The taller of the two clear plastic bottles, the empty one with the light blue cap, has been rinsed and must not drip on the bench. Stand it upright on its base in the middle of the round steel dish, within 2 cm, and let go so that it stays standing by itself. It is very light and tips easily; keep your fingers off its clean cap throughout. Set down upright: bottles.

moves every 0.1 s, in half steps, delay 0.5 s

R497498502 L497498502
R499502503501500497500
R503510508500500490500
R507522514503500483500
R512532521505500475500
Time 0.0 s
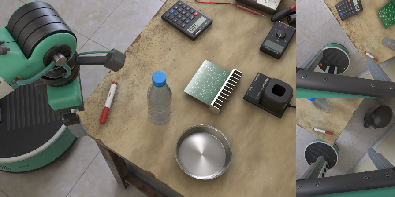C564 R464643322499600499521500402110e387596270 L488644427500600500522500402110e435602502

R518540527506500469500e485550486
R519542528506498467500e475504495
R519542528508500466500e467480498 L497498502
R517542529508500466500
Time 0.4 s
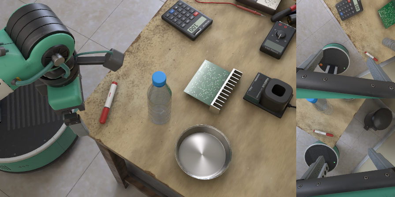C564 R465645323504600500521499402110e387598270 L488644427500600501522500402110e435602503

R518542527507500464500
R518542527508500466500
R518540527506500467500
R518540527506500467500
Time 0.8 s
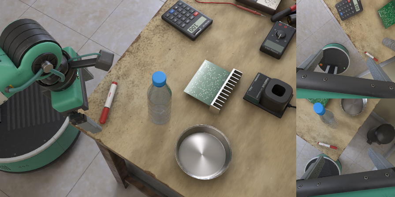C564 R469654328527596505521499402110e383606267 L488644427500600501522501402110e435602502

R515540529508498466500
R515540529508498466500
R516540528506500467500
R516540528506500467500
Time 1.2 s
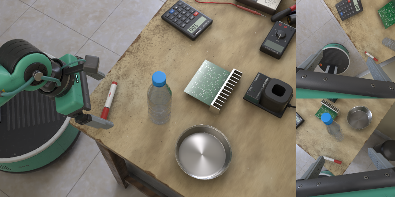C564 R474664334551585510520500402110e378601267 L488644427500600501522501402110e435602502

R515538526506500467500
R512534525505500468500
R510528522504500473500
R508518516504498481500
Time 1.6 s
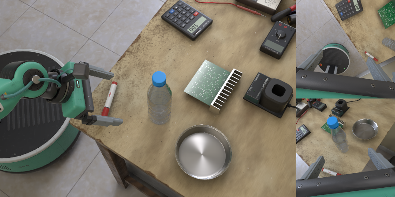C564 R479674339571569515521500402110e379606266 L488644427500600501522501402110e435602502

R504508509502498489500
R498502504501500494500
hold
R498496501
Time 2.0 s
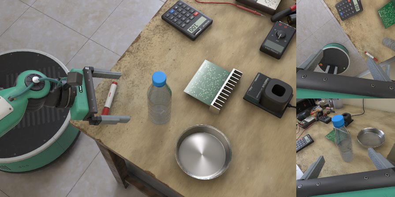C564 R482683345585549518521500402110e385617266 L488644427500600501522501402110e435602502

hold
R504502502
R512512504
R528524505
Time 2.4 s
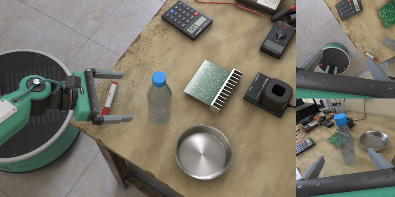C564 R483685346589542519521500402110e388622266 L488644427500600501522501402110e435602502

R542534508
R554540512
R562544513498500501480
R562538513
R557528512
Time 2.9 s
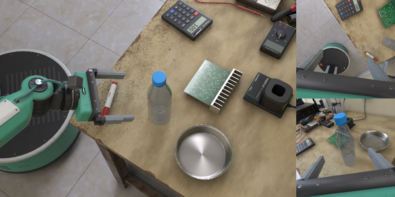C564 R485686346589542519521500402110e389624267 L488644427500600501522501402110e435602502

R544518511
R533510509
R518504505
R504500502
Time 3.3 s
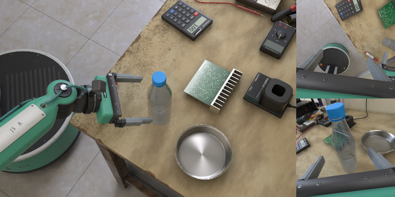C564 R497696348588543519521500402110e397637270 L488645427500600501522501402110e435602502

hold
R497498502499500498469
hold
hold
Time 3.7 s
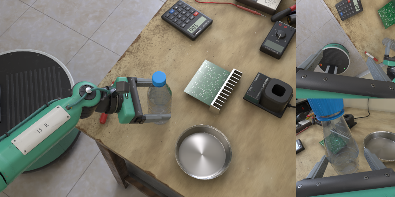C564 R508701351588543519521500402090e403646274 L488644427500600501522501402110e435602502

hold
hold
hold
hold
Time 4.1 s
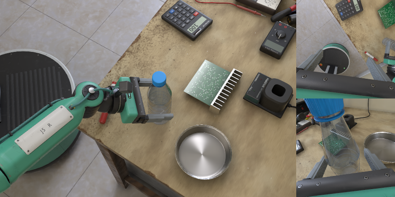C564 R509701351589542519521499402086e403647274 L488644427500600501522501402110e435602502

hold
R498496501
R497494502
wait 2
R497494499
R497484499
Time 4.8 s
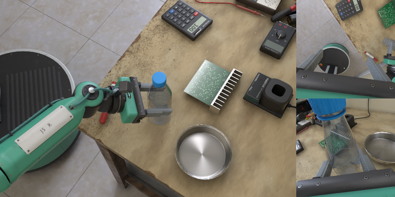C564 R509701351589542519521499402061e403647274 L488644427500600501522501402110e435602502

R498468501
R498450501
R498440501
R498448501
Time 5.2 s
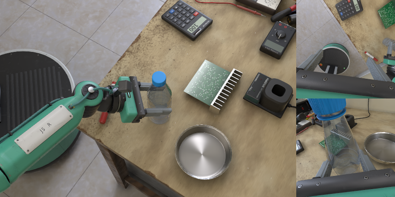C564 R509701351589542519521499402061e403647274 L488644427500600501522501402110e435602502

R498462501
R498480501
hold
R497496502
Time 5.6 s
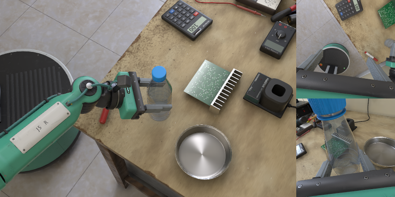C564 R509693351589542519521499402061e402644273 L488644427500600501522501402110e435602502

hold
R500496500
R509494489
R525490476
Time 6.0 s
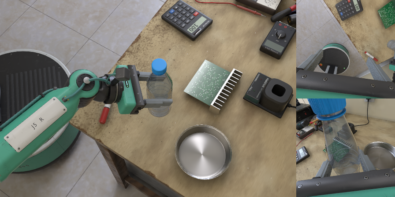C564 R509687351589543519521499402061e402640272 L488645427500600501522501402110e435602502

R541486458
R557486445
R566490434502500499500
R569500431
R568516432
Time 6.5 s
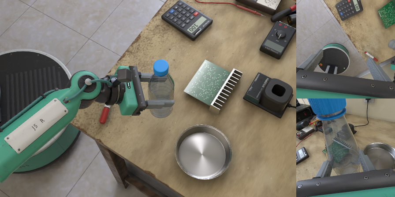C564 R510686349589542519521499402061e402640272 L488644427500600501522501402110e435602502

R562530439
R545542455e527518515
R525550473
R509540489
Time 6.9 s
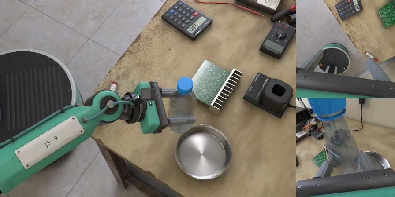C564 R524684336589542519521500402061e402639272 L488644427500600501522501402110e435602502

R499530498
R498512501
hold
hold
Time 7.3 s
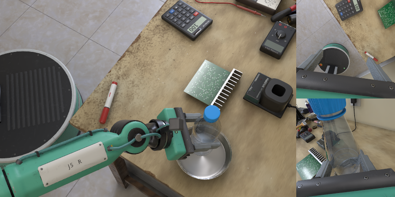C564 R537694323589542520521500402061e408643275 L488645427500600501522501402110e435602502

hold
R496500501500500500529
hold
hold
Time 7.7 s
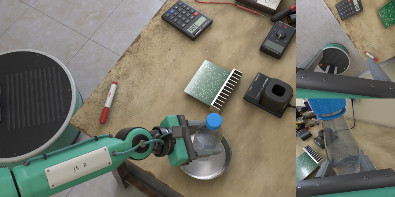C564 R538698323589542519521500402061e408646276 L488644427500600501522500402110e435602503

hold
R491494501500500500520
R476492497
R456488491
R436480488
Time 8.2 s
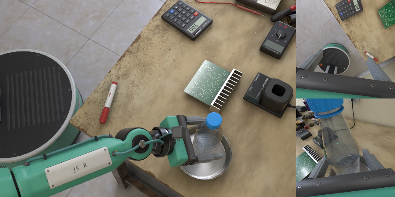C564 R538698323589542519521500402090e408646276 L488645427500600501522501402110e435602502

R422472485
R417462484
R419456484
R425456485501500502500
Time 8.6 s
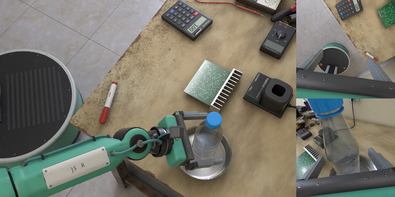C564 R536698322589542519521500402110e407645275 L488645427500600501522501402110e435602502

R439462488
R458468492
R475480495
hold
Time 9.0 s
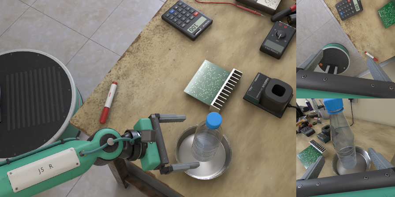C564 R520692319589542519521500402110e395634269 L488644427500600501522501402110e435602502

hold
hold
hold
hold
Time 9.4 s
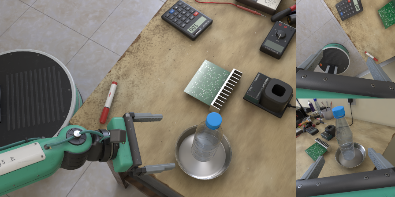C564 R507684317589542519521501402110e386618266 L488644427500600501522500402110e435602502

R496498501
hold
hold
hold
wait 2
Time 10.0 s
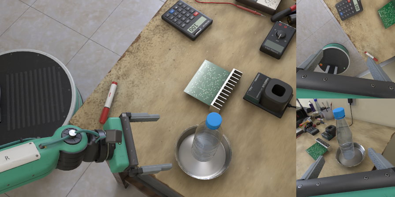C564 R506683316589542519521501402110e385616266 L488644427500600501522501402110e435602502

hold
hold
hold
hold
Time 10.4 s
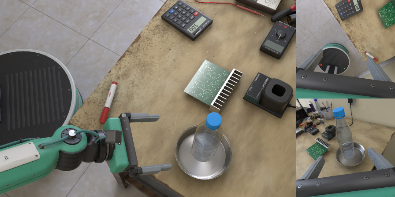C564 R506683316589542520521501402110e385616266 L488644427500600501522501402110e435602502

hold
hold
hold
hold
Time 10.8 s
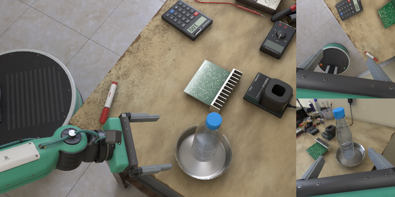C564 R506683316589542520521501402110e385616266 L488644427500600501522501402110e435602502

done
